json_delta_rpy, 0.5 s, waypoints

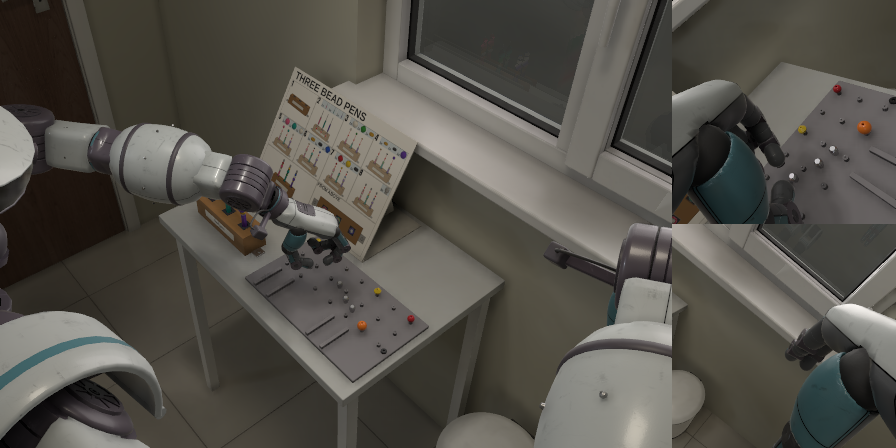R 594 -582 1175, -1 0 -100, 100 0 -1, 119, tips 21 -14 152, 30 130 154, 6 130 155. L 716 14 827, 1 -5 -100, -82 58 -4, 6, tips 24 -39 133, 26 -78 136, 9 -54 93. Base. Camera -16 -640 1823, 57 47 -67, 64 -77 0

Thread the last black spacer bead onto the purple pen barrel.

{"right": {"position": {"x": -0.3, "y": -0.2, "z": 0.1}, "rotation": {"roll": 0.1, "pitch": -0.1, "yaw": 0.0}}, "left": {"position": {"x": -25.3, "y": -188.8, "z": -68.4}, "rotation": {"roll": 0.8, "pitch": -1.8, "yaw": 0.0}, "grip": 0.06, "thumb": {"thumb_x": 0.1, "thumb_y": 0.4, "thumb_z": 0.6}, "index": {"index_x": -0.1, "index_y": -0.1, "index_z": 0.1}, "middle": {"middle_x": 0.0, "middle_y": 0.0, "middle_z": 0.1}}, "base": {"forward": -0.1, "left": 0.0, "turn_left": 0.0}}
